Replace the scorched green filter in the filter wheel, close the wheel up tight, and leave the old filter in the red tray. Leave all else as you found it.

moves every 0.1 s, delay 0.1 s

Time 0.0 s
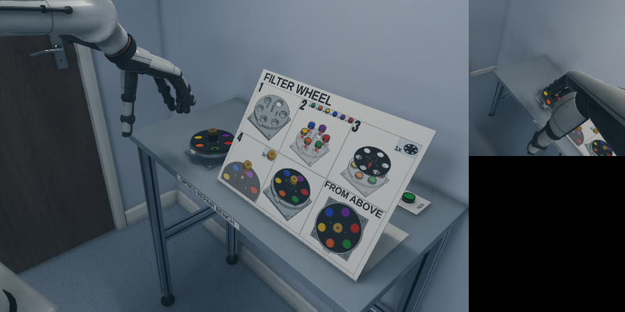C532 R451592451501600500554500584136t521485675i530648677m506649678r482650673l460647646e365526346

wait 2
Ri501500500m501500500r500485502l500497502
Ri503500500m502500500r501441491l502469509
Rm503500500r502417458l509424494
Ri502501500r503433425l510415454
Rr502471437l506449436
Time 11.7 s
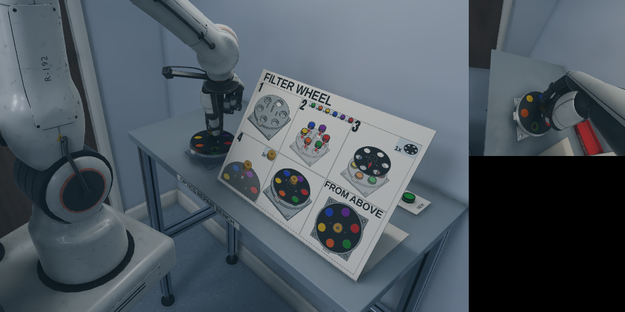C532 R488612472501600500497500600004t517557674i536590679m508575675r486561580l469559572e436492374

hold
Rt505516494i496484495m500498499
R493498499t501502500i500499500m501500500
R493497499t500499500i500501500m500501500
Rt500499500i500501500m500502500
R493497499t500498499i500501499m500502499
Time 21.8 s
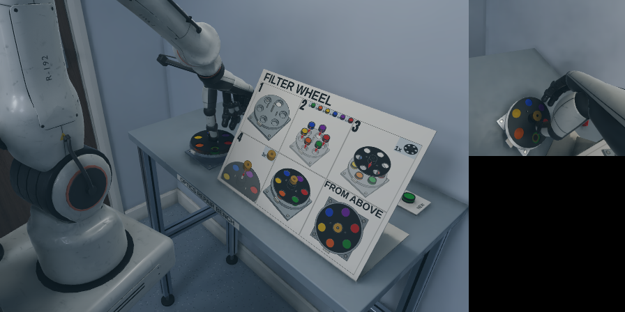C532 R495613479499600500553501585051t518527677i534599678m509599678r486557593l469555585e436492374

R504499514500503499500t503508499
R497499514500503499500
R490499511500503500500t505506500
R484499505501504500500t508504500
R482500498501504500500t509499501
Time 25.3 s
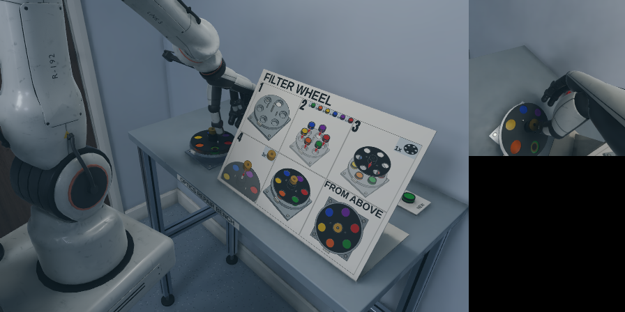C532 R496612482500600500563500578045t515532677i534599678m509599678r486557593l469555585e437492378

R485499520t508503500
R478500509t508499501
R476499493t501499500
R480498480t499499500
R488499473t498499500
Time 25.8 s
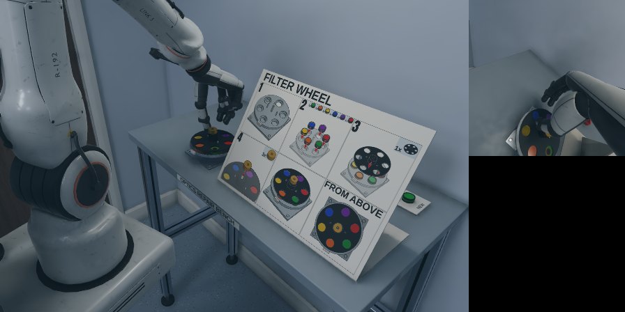C532 R485612482501600500563499578043t523534676i534599678m509599678r486557593l469555585e435492375

R500500472
R508500474
R508500484
hold
hold
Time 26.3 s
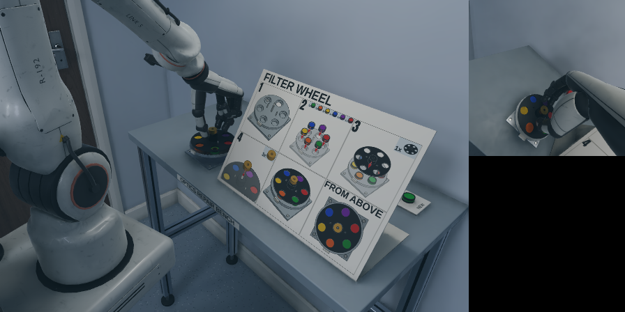C532 R487612473500600501563499578044t522534676i534599678m509599678r486557593l469555585e431492367

R500500500499500500500
hold
R501499500
R505499504
R509500508
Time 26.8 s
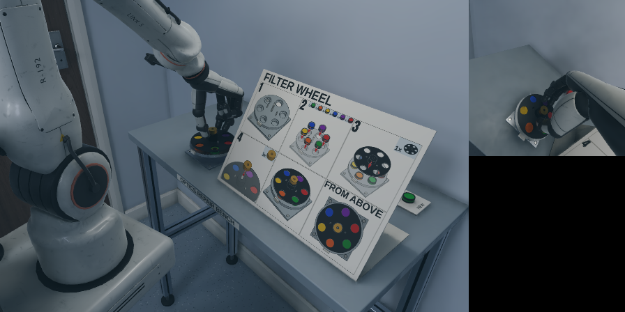C532 R488612474500600500563500578044t522534676i534599678m509599678r486557593l469555585e432492368

R512500505
R514500500
R515498501
R515499504t500504500
R518499509t501505499
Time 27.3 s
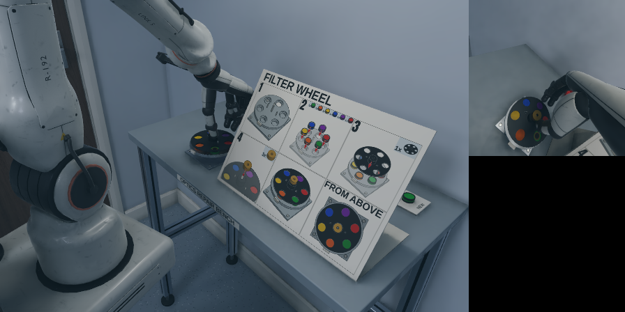C532 R496612477500600500563500578045t521533677i534599678m509599678r486557593l469555585e435492373

R520499513t501504499
R509500519t500502500
R494500523t500499500
R482499519
R475498511
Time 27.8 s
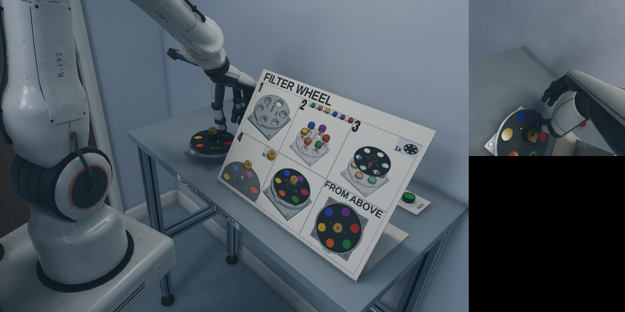C532 R495612487500600499563501578043t521534676i534599678m509599678r486557593l469555585e439493381

R473499499
R474499489
R481499480
R489500474
R500500473
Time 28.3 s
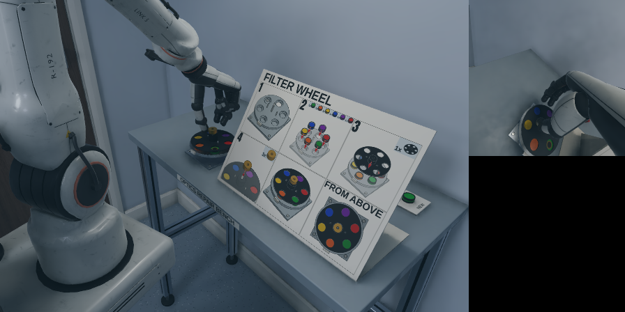C532 R485612480501600500563499578044t521534676i534599678m509599678r486557593l469555585e434492372

R508500475
R508500485
hold
R501499499
hold
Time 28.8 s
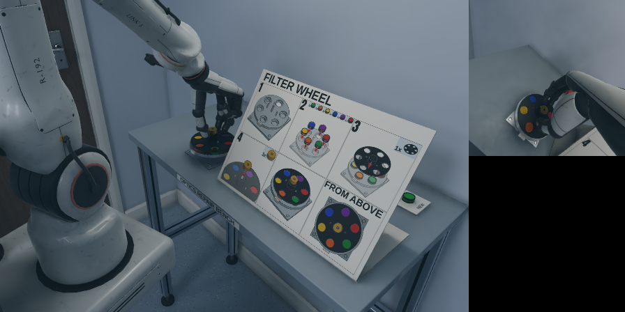C532 R487612473500600500563500578044t521534676i534599678m509599678r486557593l469555585e431492367

hold
R504500505
R509500509
R516500507
R521500501t500501500
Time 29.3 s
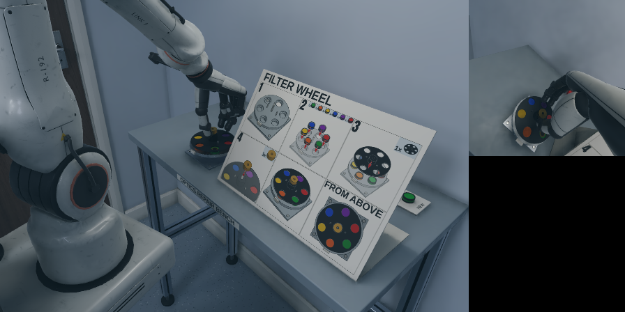C532 R491612476500600499563501578047t521531677i534599678m509599678r486557593l469555585e433492371

R526499503
R526499508t501505500
R515499517
R500499524t501500500
R486499524t500499500
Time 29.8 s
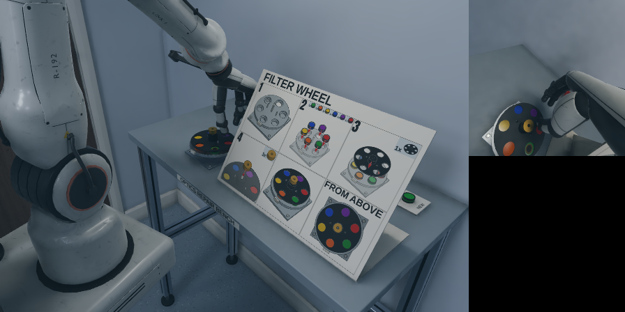C532 R498612485499600499563501578043t522534677i534599678m509599678r486557593l469555585e439493380

R477499517
R472499504
R472499493
R477499481
R486499473
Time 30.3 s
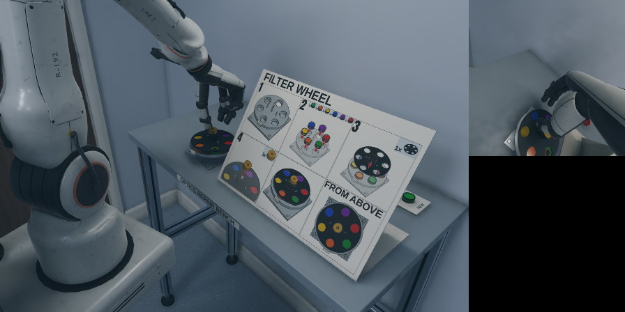C532 R486612484501600500563500578044t521534677i534599678m509599678r486557593l469555585e435492375

R499500470
R508500473
R508500484
R503500494
hold
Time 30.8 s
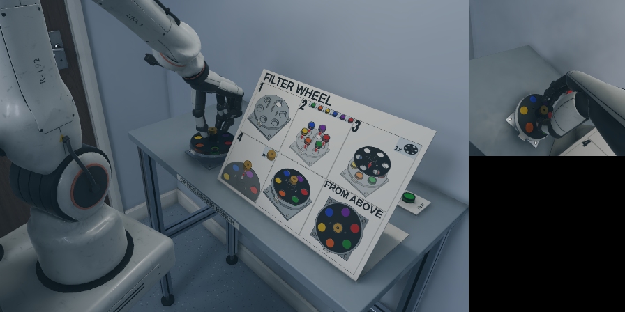C532 R487612473500600500563500578044t521534677i534599678m509599678r486557593l469555585e431492367

hold
R500499499500505500500t500503500i500497500m500497500
R499498499500512500500t500502500i500499500m500499500
R498498499499518500500t500507499i499497500m500497499r500500498l501500498
R498498499499521500500t500501500i499500500m500499500r500500501l501500500
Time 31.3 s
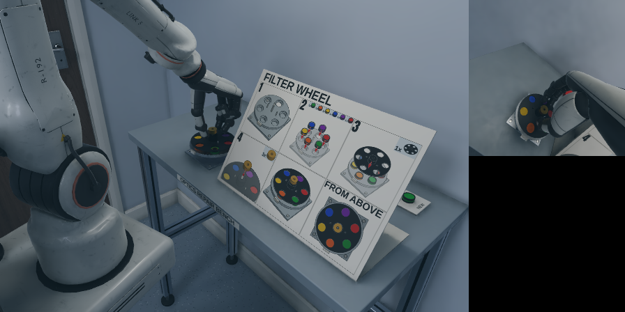C532 R487612473500600500575500567039t522537676i534597678m509597678r486557593l470555584e432492368

R499498500500525499500t500505499i500497499m500497499r500500499l500500499
R499499500500531499500t500499500i500499500m500499500r500500501l500500501
R499500500499538500500t500502500i500499500m500499500
R499500500499541500500t500507499i500497500m500497500r500500497l501501497
R499500500499542499500t500499500i500499500m500500501r500500501l501500500
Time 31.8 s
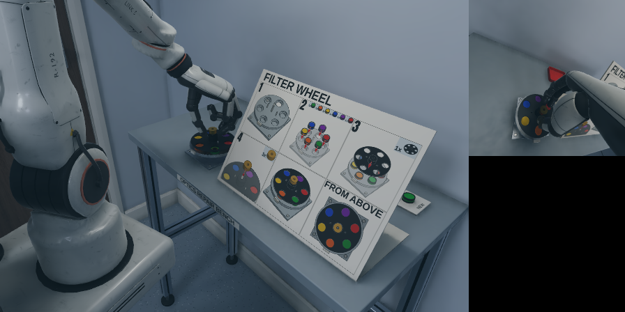C532 R486611473500600502600500502029t522543676i533594678m509594677r486557592l470556583e435492379

R498500500498542500500t500496501l500500501
R498501500498541501500t500498501i500499500m500498500
R499501499498535501500i500499500m500498499r499500500
R499501499499527500500t500507499i500498500m500496499r500500497l501500497
R499500499499514500500t500504500i500497500m500496500r499500500l501500500
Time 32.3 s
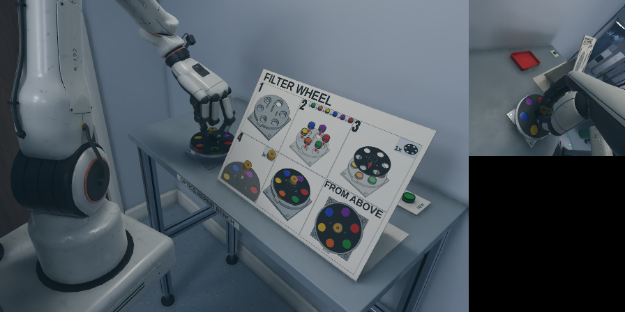C532 R485611473501600501581500442027t522543676i533592678m509591677r486557592l470556583e438497398

R499500499499505501500t500503500i500496500r500500501
Rt500502500i500496500m500496500l500500502
Rt500503500i500496500m500496500
Ri500496500m500496500
Rt499503500i500499500m500496500
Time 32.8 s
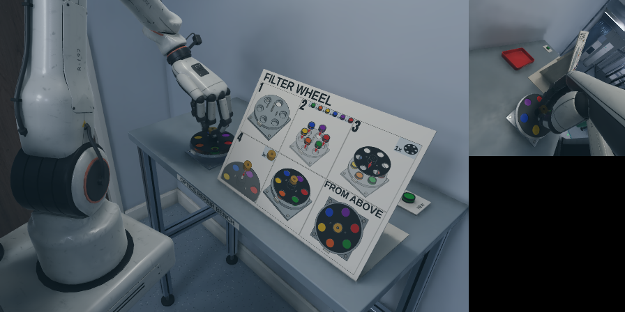C532 R485611473500600500580500441019t522546677i534587678m509585678r486557594l470556585e438498400

Rt499498500i500501500m500496500
Rm500496500
Rt500498500m500496500
R500500499500498500500m500495500
R501500499500488500500t500504499i500498499m500499499
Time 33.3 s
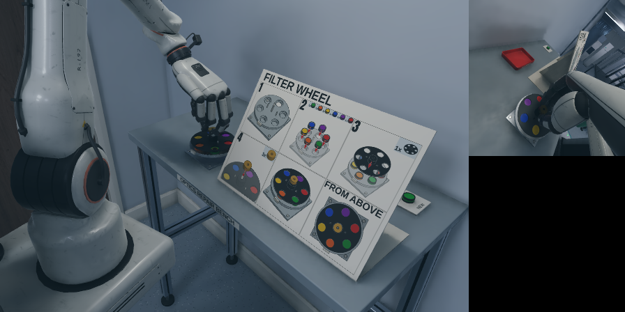C532 R485611473500600500581500441019t521544677i534588678m509580678r486557594l470556585e438498400

R501499499500476500500t501510498i499496499m500498498r500501496l501500497
R501498499501464500500t501515496i499494498m500496497r500500496l501500496
R502498499501455500500i499494499r500500496l501501496
R503498499501452501500i499493498m500495498r500500496l501501496
R502498500501453501500r500500496
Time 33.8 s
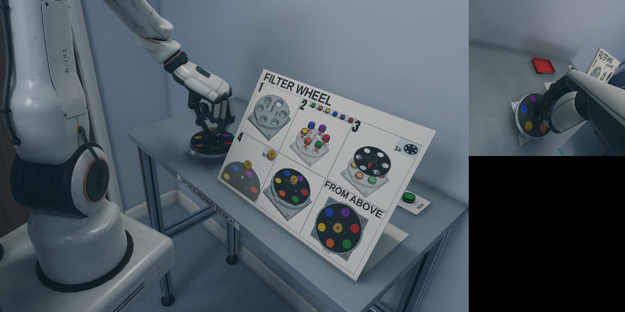C532 R486612473499600498599501516013t521548676i533586677m509578676r486557588l470557579e435493381

R501498500502460500500t501513496r500501496l500501497
R501498500502466500500r500501496l500501497
R501499500502470500500
R501499501502476500500r500501496l500501497
R500498501501481500500
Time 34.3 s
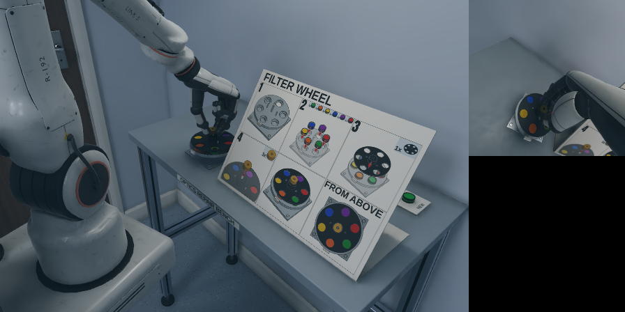C532 R487612473500600499576501566012t521548676i533586677m508578676r486558583l469558575e432492368

R500498501501483501500r499501497l500501497
R500499501501485501500
R500498501501487500500r499502498
R500498501501488500500
R500499501501488501500
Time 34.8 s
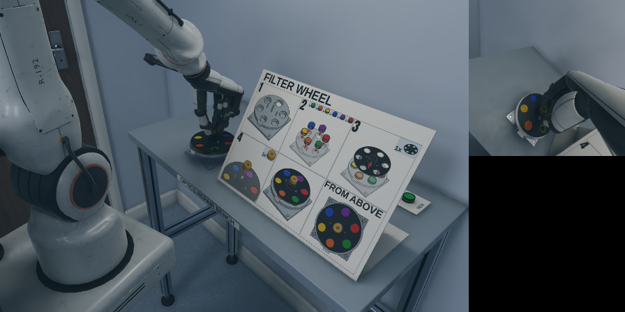C532 R487611473500600500552500585012t521548676i533586677m509578677r485560579l469559572e431492367

R500499501500488501500
R500498501500488500500
R499498501500488501500
R499498501500487501500
R499498501500485501500
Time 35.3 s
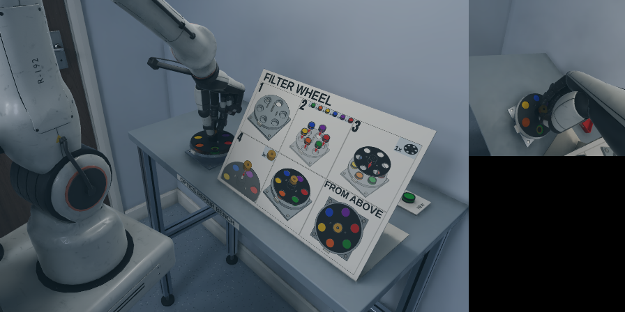C532 R487611473501600499530501596012t521548676i533586677m509578676r485560579l469559572e432492369

R499498501501483501500
R499498501501480501500
R498498501500478501500
R498498501500474501500
R498499501500469502500
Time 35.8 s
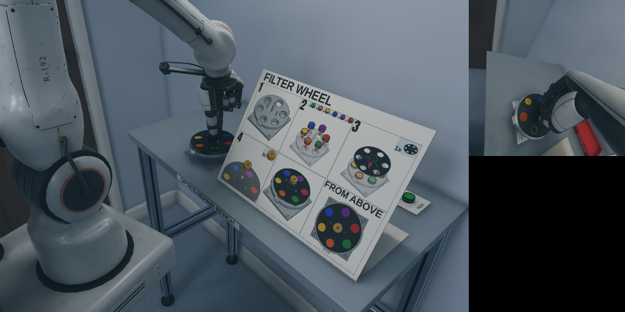C532 R487611474502600500493500600012t520549676i533586677m509577676r485560579l469559572e437492375

R498499501500465502500
R498499501500459502500t503513497i499493498m500497499r500501500
R497499501499457502500
R497499500499462502500
R497499500499473502500
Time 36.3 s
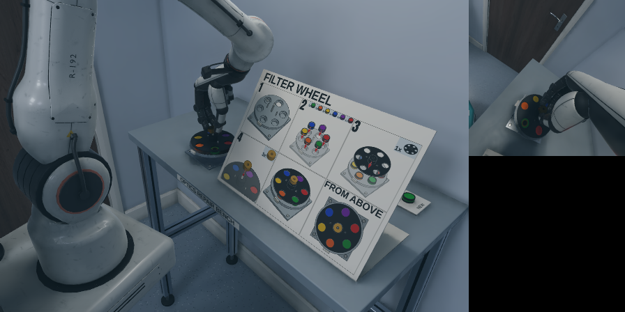C532 R487610475502600501429501570012t521548676i533586677m509576676r486561580l469559572e451496389

R498500499498486502500
R498500499498496502500
hold
hold
R498499498
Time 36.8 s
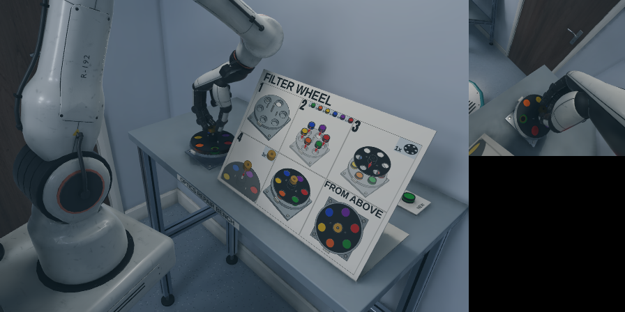C532 R487610475501600501420500560011t521548676i533586677m509576676r486561580l469559572e454498392

R499497498
R499492498t502513496m500499500
R500487502499502501500
R506487514499508500500t501507498i499494498m500501500
R511490528499514500500
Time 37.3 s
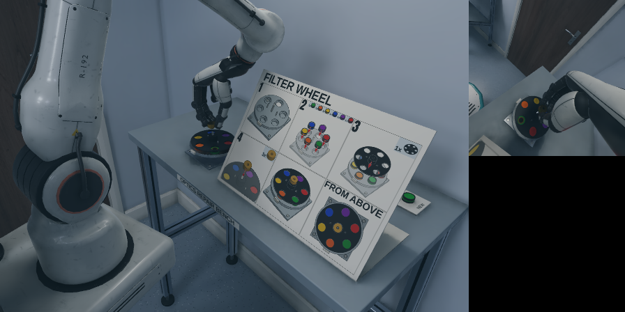C532 R488605479500600499425500567012t521549676i534587678m509578677r486561580l469559572e454498392

R514494538500520500500t501507498i499493498m500499500
R516499543501526500500t502509497i499492497m500498499
R516505541501528499500t502511497i498491498m500497499
R515513538501529498500
R511525531502529498500t502512496i498490497m500497499
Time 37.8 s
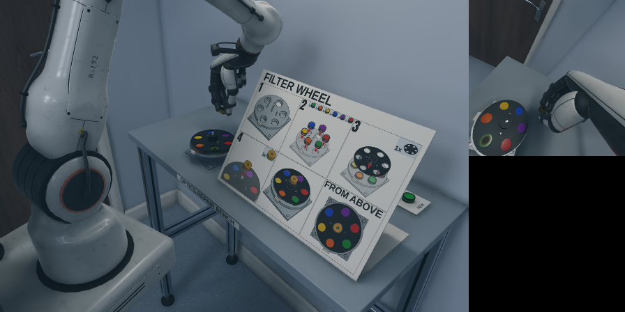C532 R497609501499600498466502594011t522550676i533587678m509577677r486561580l469559572e456501399

R508535524502528498500t502512497
R505539514502523498500
R502537506502517498500
R500527500502510498500
R499518499
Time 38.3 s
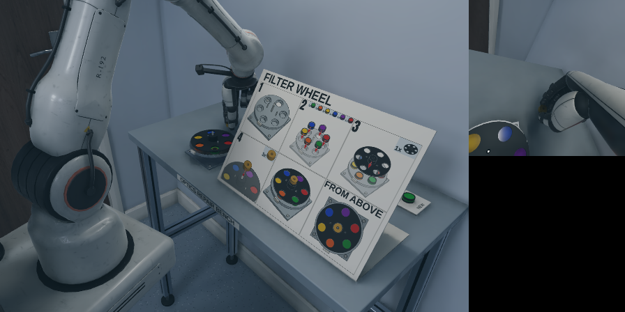C532 R499626507499600499497501600011t522549676i534587678m509577676r486561580l469559572e458503405

R499510499
Rt501511497i499491498m500499500
Rt501510497i499492498
Rt501511497
Rt502509497i499494498
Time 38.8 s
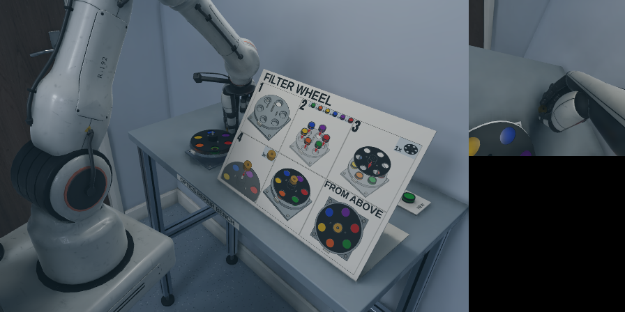C532 R499628508500600500498500600011t521549676i534586678m509577677r486561580l469559572e458504406

Rt501503499i499498499m500499499
R499500498t500499500i500501500m500501500
R499499498t500499500i500502500m500502500
Rt500498500i500502500m500503500
R500498499t500498500i500502500m500503500
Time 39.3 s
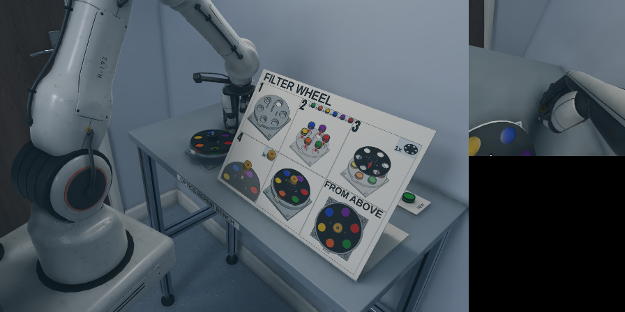C532 R499628507500600500498500600015t521547676i534588678m509579677r486561580l469559572e458504405

R500496499t500495500i500506500m500508500r500499502l500499502
R500487499500502500500t500490500i500511500m500516501r500500505
R499475497500504500500i500508500m500515501r500498505l501497507
R497462491500510500500i500503500r500497509l501499505
R494456484500516500500r500498507l502497505
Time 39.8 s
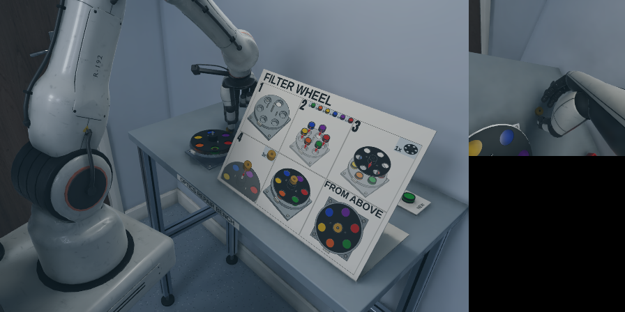C532 R498618506500600500506500600039t521537676i534598678m509596678r486558587l469556578e453500400

R491465476500518499500r500499507l501498504
R489479470499517500500r500500503l501499504
R489487468499517500500r500500502
R489490467499517500500r500500501l500501502
R487495465499516500500
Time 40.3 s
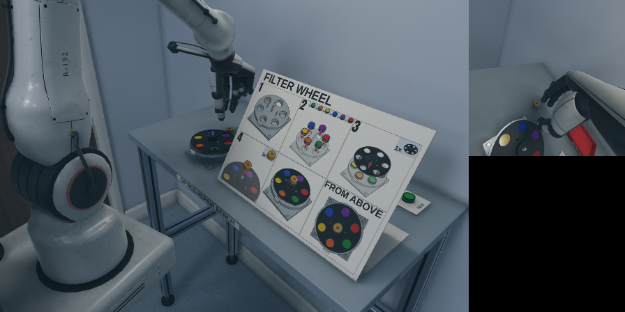C532 R493606491500600501538499592040t521536676i534598678m509597678r486557593l470555583e439493380

R487500464498515500500
R488505466498513500500
R489514469498511499500
R491521475498508500500t501503500i500497500m500496500
R495522486t501504500i500496500m500495500
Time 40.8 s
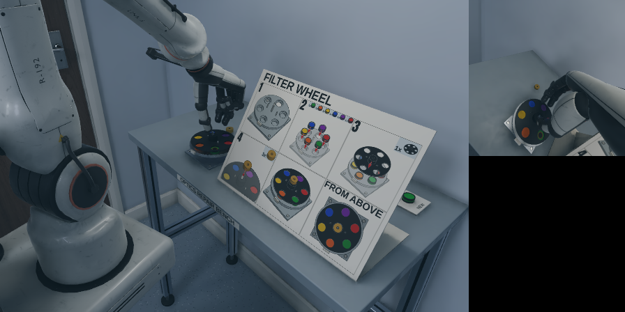C532 R487611474500600501559499581038t521537676i534597678m509596678r486557594l470555584e431492367

R499518496499501500500t500504500i500495500
R500510499t500503500i500495500m500495500
Rt500503500i500495500m500495500
R500499499t500503500i500495500m500495500
Rt500503500i500495500m500495500
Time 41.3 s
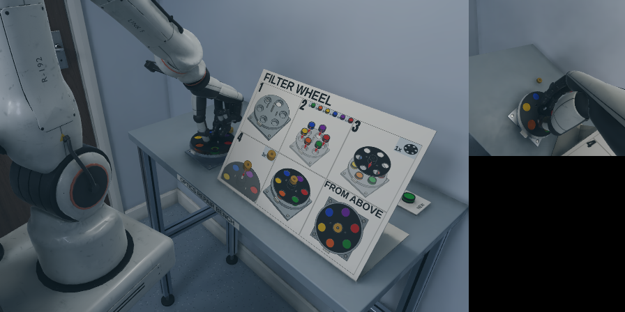C532 R487616473500600500560500580024t522543676i534589678m509587678r486557594l470555584e432492369

Rt500503500i499500500m500495500
Rt500504500m500495500
Rt500504500m500495500
Rt500504500m501500500
Rt500503499i500497499m500498498
Rt500509497i500494498m500495497r500500496l501501497
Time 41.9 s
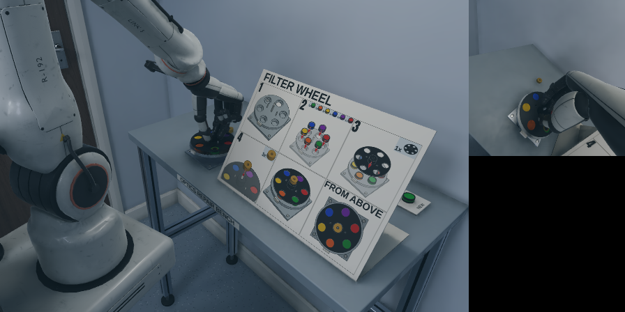C532 R487616473500600500560500580018t522547676i534589678m509583678r486557594l470555584e432492369

R500499500t501515495i499491498m499491496l501501496
R500494500t501512496i499494498m499493497r500500496
R500487500t501509498i499495499m499494498r500500496l501501497
R500478499r500500496l501501497
R497474503m500495498r500501496l500501497
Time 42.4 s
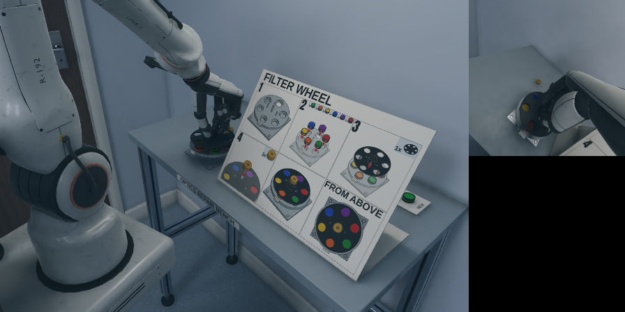C532 R487611473500600500560500580016t522547676i534588678m508581677r486557587l470557578e431492366

R486478516t501511497i499494498r500501496l500501497
R475486529t501513496i499493498m500494498r500501496l500501497
R467494538t501515495m500493497r500501496l500501497
R463501543i499493498l500501497
R463511543r499502498
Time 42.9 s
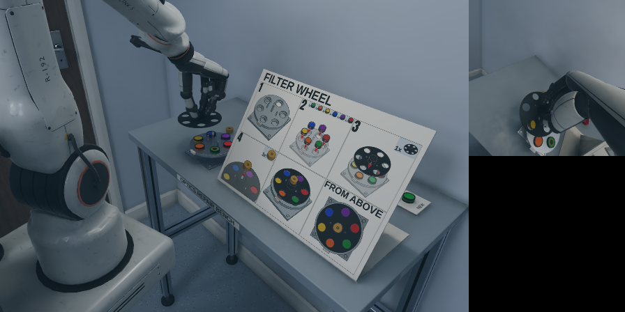C532 R471605491500600499560500580015t522548676i534588678m509581678r486559581l469559573e433492372

R467521538i498492498r499502498
R476532527
R485538515
R493536506
R497529501
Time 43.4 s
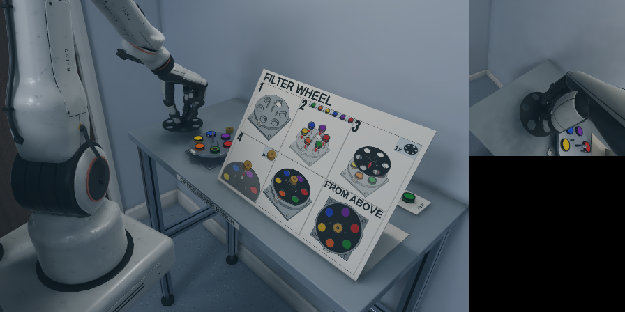C532 R461622503500600499560501580015t522548676i533588678m509581678r486560580l469559572e435495391

R500521498
R501513498
R501505498t500513496i499492497r500501499
Rt500509497i500495498m500496498
R501500498
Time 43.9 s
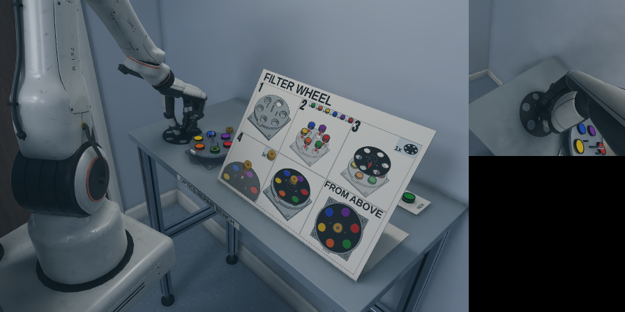C532 R461627502500600500560500580016t522547676i534587678m509581677r486561579l469559572e436496395

hold
Rt500507498i499497499m500497499
Rt500502500i500499500m500499500
R501499499t500499500i500501500m500501500
R501498499t500499500i500502500m500502500
Rt500498500i500502500m500502500
R500498499t500498500i500503500m500503500
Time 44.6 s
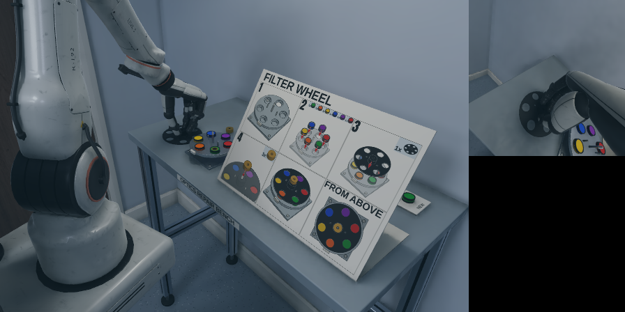C532 R461627502500600500560500580020t522545676i534590678m509583677r486561579l469559572e436496395

R500496499t500493500i500507500m500509500r500499502l500499502
R500489499t500488500i500512500m500516500r500495505l501496504
R500482499t500484500i500516500m500519500r500497508l500499506
R500474499t500482500i500517500m500519500l501499504
R501469500t500488500i500510500r500500504l500501505
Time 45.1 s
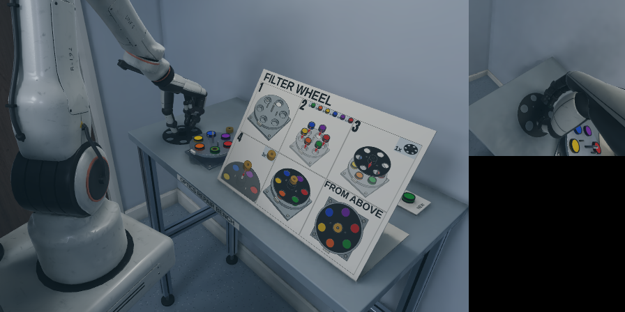C532 R461622502500600500560500580053t522530676i534606678m509603677r486557586l469557577e435494390

R501470500r500500503
R500477499m500502500r500500503l500500502
R500487499r500500503l500500502
R500496499r500500503
Rr500500503l501500502
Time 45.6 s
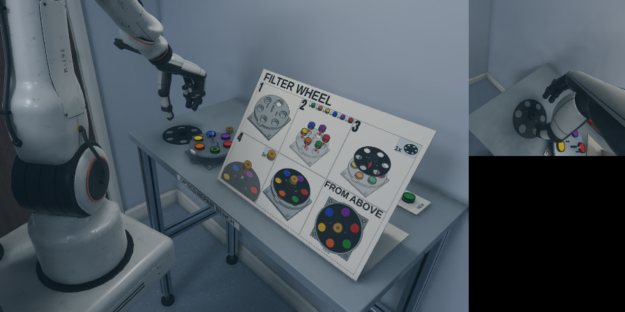C532 R461610502500600500560500580070t522520676i534612678m509612677r486557592l469557582e434493385

Rl501499501
Rl501499501
Rt500495502i498507502m499490496
Rt499483502i494520502m498466478l500499501
Rt500472500i493524500m499453450
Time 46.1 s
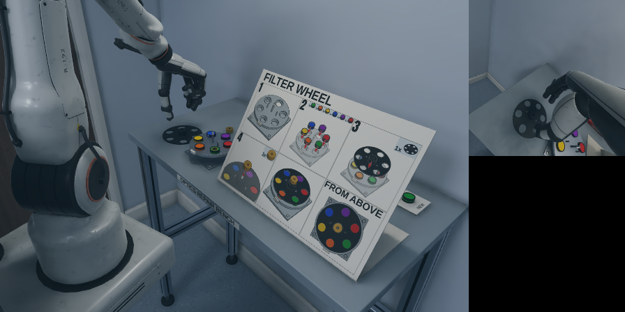C532 R461610502500600500560500580077t521508678i530628680m507585662r486557594l470556584e434493385

Rt500472497i491526496m501466442
Rt500481497i493516496m502487457
Ri496508498m501497484l501500500
Rm500500493
Rm500500496
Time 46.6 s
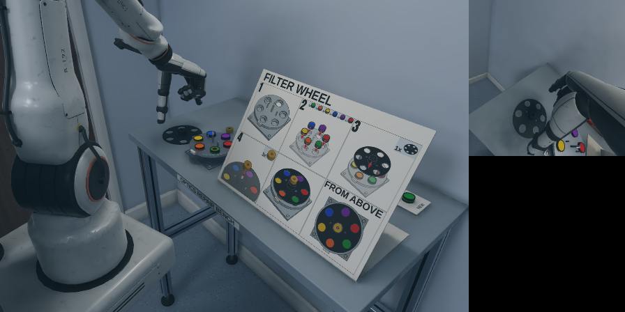C532 R461610502500600500560500580100t521484675i522649676m509561609r486557594l470555585e434493385

R501497498t500503501i499490502
R504491494499502499500t500509502i499484502
R508487488499505498500t501511501i500484501
R511488482498508498500t500512501i500489500
R514492478497510497500t500510500i500489500
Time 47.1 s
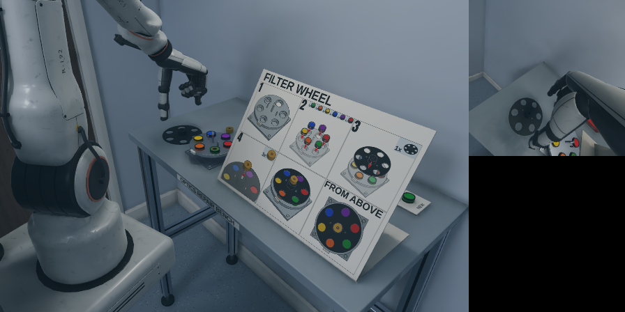C532 R464606498502600498565500576077t522496677i521629678m509562606r486557594l470555585e434493380

R516495477497512496500t500511500i500489500
R516497476496513496500t500510500i500489500
R516499476495514496500t500510500i500489495
R516499475495515496500t500510500i500488488
R516499476495515496500t500509500i502488480
